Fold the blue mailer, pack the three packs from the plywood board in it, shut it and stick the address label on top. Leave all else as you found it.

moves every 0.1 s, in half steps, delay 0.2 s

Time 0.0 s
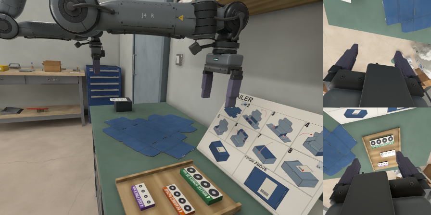C517 R542530374500600500540500408094e453479360 L411529500500600500540500408094e337482449

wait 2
R502502505497498496500
R502504514492496494500
R498510526489492490500
R494516537487488486500
R485524551486484484500
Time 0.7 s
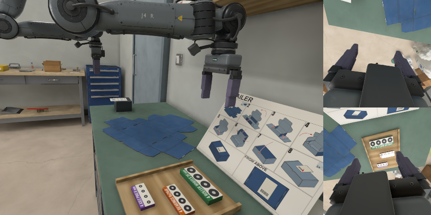C517 R542530376502600497541497409094e452480359 L411529500500600500540500408094e337482449

R471534564489480483500e485506472
R451546574492476485500e485506468
R425558576495474488500e482508466
R399572578498472495500e477510466
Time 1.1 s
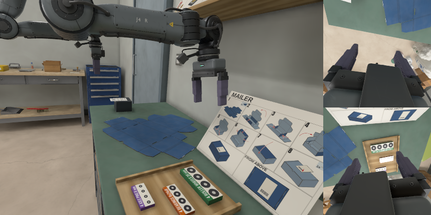C517 R540534385513599489549484414094e449481354 L411529500500600500540500408094e337481449

R377578569502472501500e476508468
R360580554503474508500e476506468
R350578538503476513500e475504469
R354568521502480517500e478504473
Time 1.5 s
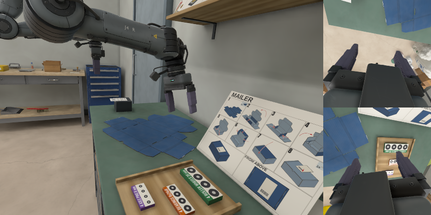C517 R518550403523597489565477428094e445483346 L411529500500600500540500408094e337482449

R367558506502482517500e481502477
R393542499501488516500e485502481
R424528495501492512500e489502490
R462514499501496507500e494502495
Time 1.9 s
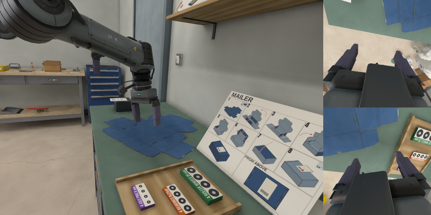C517 R490564408515599493577484438094e441483340 L411529500500600500540500408094e337482449

R488504498e497500501
hold
hold
hold
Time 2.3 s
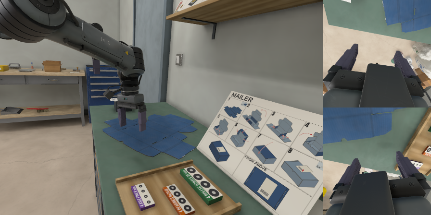C517 R476569407509599494581489442094e439483338 L411529500500600500540500408094e337482449

L503502499
L509508496500498500500
L518518491503494499500
L526530484503490499500e497502519
L532540478503488499500e499504520
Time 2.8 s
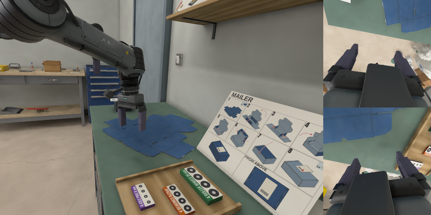C517 R476569408508599494581490442094e439483338 L412530499500600500540500408094e337482449

L536548469504486497500e497504528
L536556460504484497500e496504534
L531562453502484496500e497504537
L525566448500482496500
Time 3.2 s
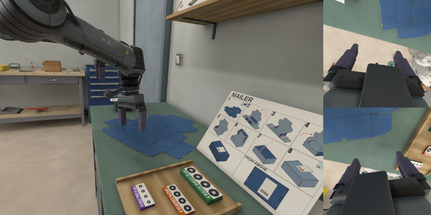C517 R476569408508599494581490442094e439483338 L419538494500600503548502412094e336482455

L511568443499482497500
L501568442496482498500e496500534
L492564446496484500500e497498532
L484558453496484500500e497498528
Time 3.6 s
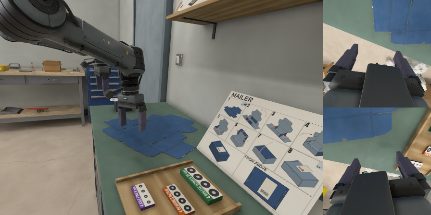C517 R476569408508599494581490442094e439484338 L424553483502600504560502420094e335483464

L479548458495486502500e496498521
L480536469495490502500e496498516
L484524483497494501500
L491512491
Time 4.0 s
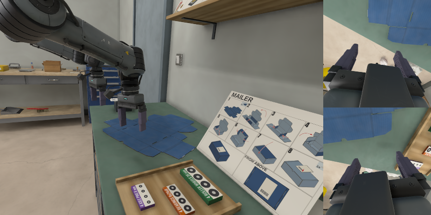C517 R476569407508599494581490442094e439484338 L421565473501600502568501427094e335483472

hold
hold
hold
B502500500
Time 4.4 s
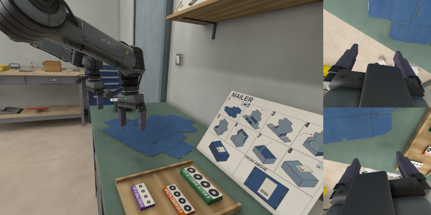C517 R476569408508599494581490442094e439483338 L418569470500600500571500430094e334482473

B511502498
B523504495
B536506493
B546507491
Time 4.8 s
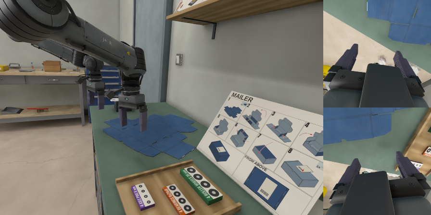C517 R478569408508599494581490442094e441483339 L421569471500600500571500429094e336482474

B554508490
B559509489
B561509488
B560509488
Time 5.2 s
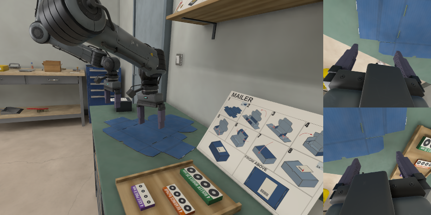C517 R494569416508599494579490440094e455483347 L438569480500600500569500428094e354482486

B557508489
B550508490
B541506492
B530505494
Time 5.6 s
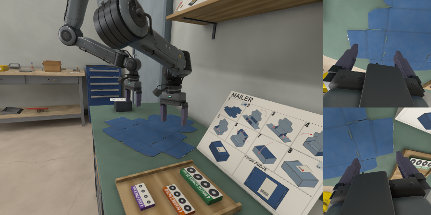C517 R520569427508599494577490437094e476483359 L467569493500600500566500425094e380482500

B518503497
hold
hold
hold
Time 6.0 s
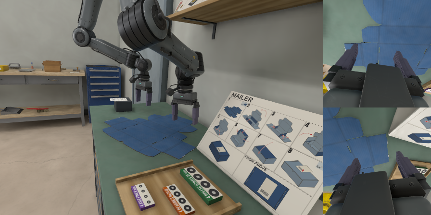C517 R530569431508599493576490435094e487483365 L478569498500600500565500424094e394482508

hold
hold
hold
R514512514500500500460
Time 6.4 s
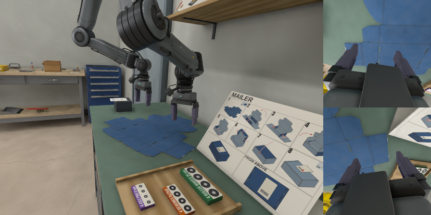C517 R529569431508599493576490435094e487483365 L477569498500600500565500424094e393482508

R526526530500500500460
R532530537500500500460
R530534532500500500460
R525540528500500500460
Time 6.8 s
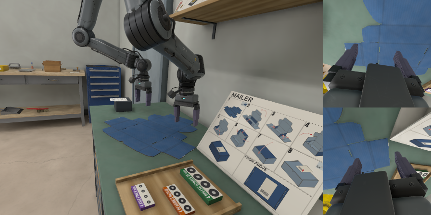C517 R533573435508599493576490436080e490483368 L477569498500600500565500424094e393482508

R519544521500500500460
R512548514501500498460
R506552507501500498460
R503554503500500500470
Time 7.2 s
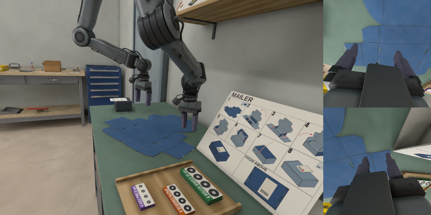C517 R538582441507599493576490436037e497482378 L477569498500600500565500424094e393482508

R503550503
R501530503
R500508500
hold
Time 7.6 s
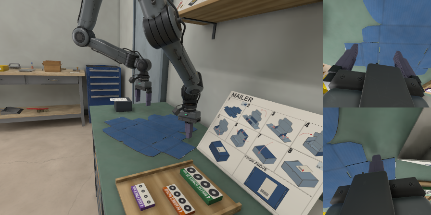C517 R539593441507599493576490436000e499481387 L477569498500600500565500424094e393482508

hold
hold
hold
R500514500
R500526500
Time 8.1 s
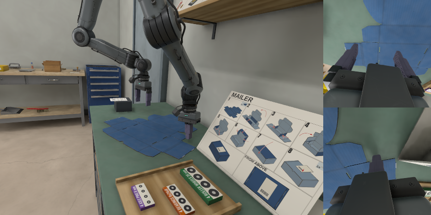C517 R539593441508599493576490436000e499481388 L477569498500600500565500424094e393482508

R498522499
R498512499
R495506491
R489502485
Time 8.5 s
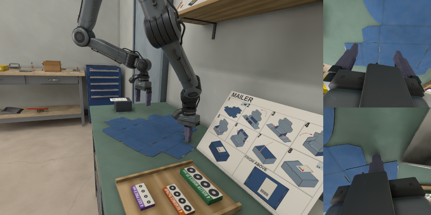C517 R539597442508599493576490436000e500480392 L477569498500600500565500424094e393482508

R481502473500506500500
R476502464500512500500
R475500461500516500500
R475500461500516500500
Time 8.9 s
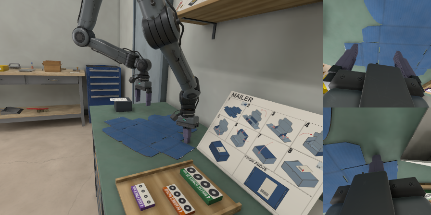C517 R536598438508599493575490434000e498481388 L477569498500600500565500424094e393482508

R472500463500514500500
R470502462500514500500
R470502464500514500500
R471500466500514500500
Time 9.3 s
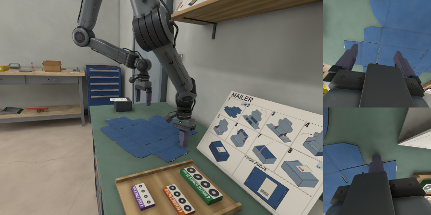C517 R532598431507599492568489427000e493483377 L477569498500600500565500424094e393482508

R469500465500514500500e481500462
R468500467500514500500
R468500467500514500500
R469498470500512500500
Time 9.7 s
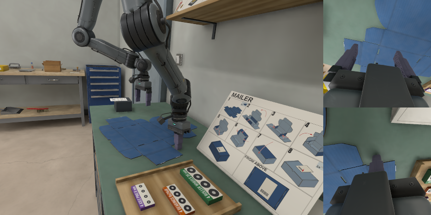C517 R524598422506599491558489419000e488484369 L477569498500600500565500424094e393482508

R484482482500508500500
R499466497
R505474504
R500492500
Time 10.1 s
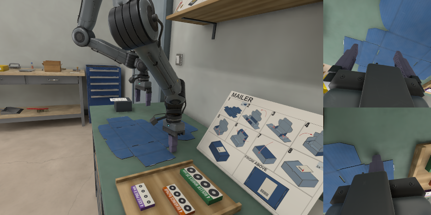C517 R518597416505599491551489415000e483484361 L477569498500600500565500424094e393482508

hold
hold
R462500523515482491500 L545514532500498500460
R420498547529462482500 L589528563500494500460
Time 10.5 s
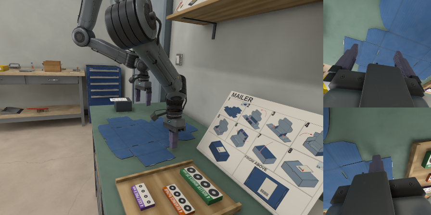C517 R519593416505599491551489414000e482484360 L477569498500600500565500424094e393482508

R400498554534456480500 L606530574500492500460
R399496556537456479500 L602530573500494500500
R395496556537454479500 L602534573500494500460
R396494552537454479500 L597542568500492500460
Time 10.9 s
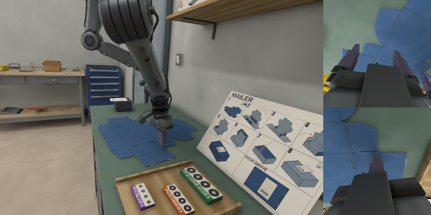C517 R505593424516598510567497426000e481481351 L492574508500600500568500426080e409487506

R406494550534458480500 L574564546500494500471
R412494546532462481500 L546586525500494500500
R432494533523472486500 L521572511
R470496514511488494500 L508530506
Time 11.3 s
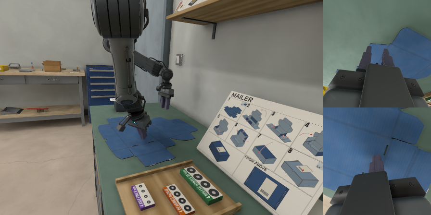C517 R484591436522588542588501452000e476480348 L513584522499600500571500429023e434487511

R497500503 L502506501501500498500
hold
hold
hold
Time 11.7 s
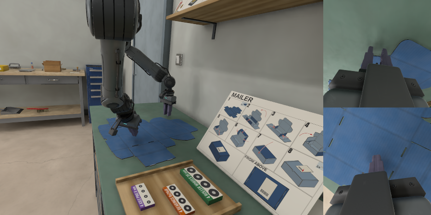C517 R475591440521582553593500463000e474481349 L516594524500600500572500431022e444485512

R497506501 L496504494
R496512500 L489512489
R496516500 L490518492
R500520500 L497520497
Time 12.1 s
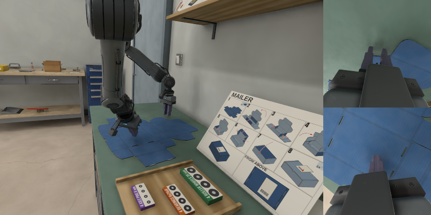C517 R475591440521582553593500463000e474482350 L516594523500600500572500431022e444485512

R502518501 L502516501
R500512500 L500512500
R498512499
R498512499
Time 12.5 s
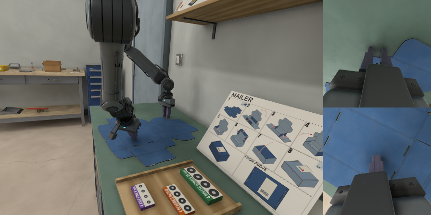C517 R475595440521582553593500463000e472483353 L515598522500600500572500431022e446485512

Re504504510
L500502500
hold
hold
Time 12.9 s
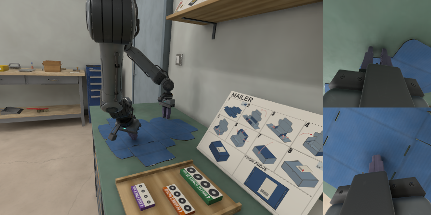C517 R475596440521582554593500463000e472483353 L514598522500600500572500431022e447485512

L499500497
L495498496500502500500
L493498495499502502500
L494500498497502503500
L493500495497504503500
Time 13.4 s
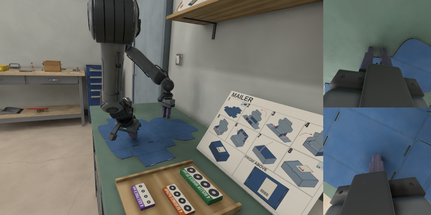C517 R475596440522581554593500463000e473483353 L514598521500600500572500430022e446485512

L492500494495504502500
L490500494493502497500
L490500492489502491500
L492500492488502488500
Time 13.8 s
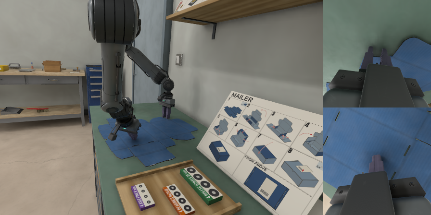C517 R475596440521582554593500463000e473483353 L514598521499600498571500429022e446485512

L492498494487500490500
L492500494491490496500
L492502494496480500500
L492502494497476503500
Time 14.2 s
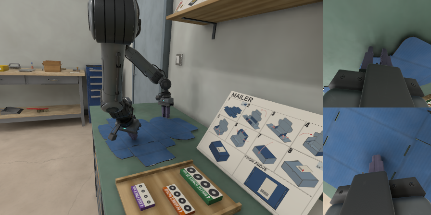C517 R475596440521582554593500463000e473483353 L514597521508599490570488430022e442486512

L493502495498478506500
L494502493500492515500
L495500491502506522500
L494496489498514521500
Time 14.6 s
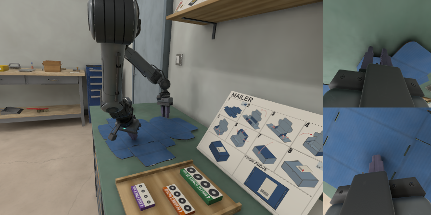C517 R475596440521582554593500463000e473483353 L513597522508599490581488442023e441486510

L494490489491514516500
L493482491486510512500
L491474490484504506500
L489470489485502505500
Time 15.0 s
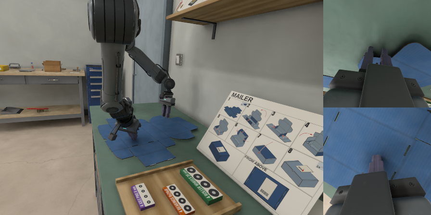C517 R474596440521582554593500463000e473483353 L513597521495599490578497438022e449484512

L488466488486502503500
L483458484487504499500e469512487
L480450481487506495500
L473444476488506493500
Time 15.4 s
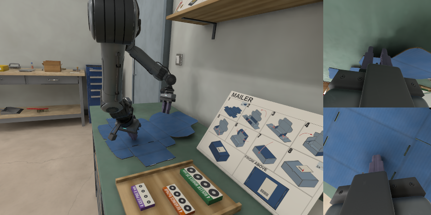C517 R474596440521582554593500463000e473483353 L513589521491597479577493436022e448485511

L466440473493508497514
L452436474512510514500
L440432477530512526528
R500512500 L433432474524518514500
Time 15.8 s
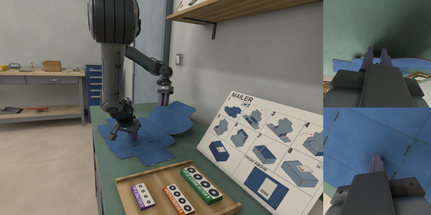C517 R474596440521582554593500463000e473483353 L509578518495596473574486434022e438488503

L428436470510524498523
L421446467505526489500
L417456466506524485504
L413466464509520484500
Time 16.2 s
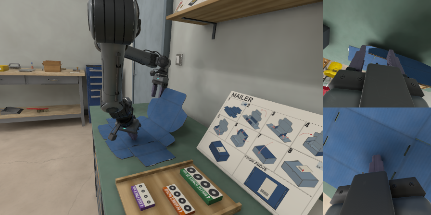C517 R474596440521582554593500463000e473483353 L495562512485598491565502424062e423489493

L417474461511516483500
L424486460509510484500
L431498458505504487500
L434508455505502489500e440442655
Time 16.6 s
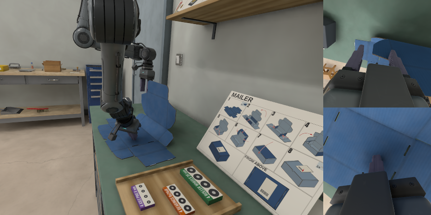C517 R474596440521582554593500463000e473483353 L478553504497600499554501416066e396484495

L430522456503502493500e477444649
L431536458e509458619
L442548472499500502500e521478569
L455552477496500505500
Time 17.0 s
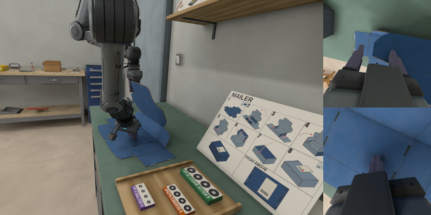C517 R474596440521582554593500463000e473483353 L465554496505600504552500415066e383472528

L472548484495500507500
L484534491495500507500
L492516499
L497506501
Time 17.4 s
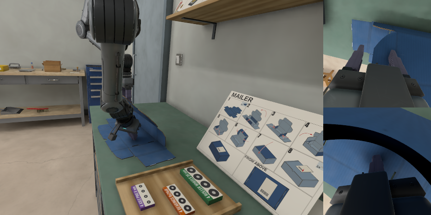C517 R474596440521582554593500463000e473483353 L455564490504600502552500415066e386471535

hold
hold
hold
L520464515508500492500
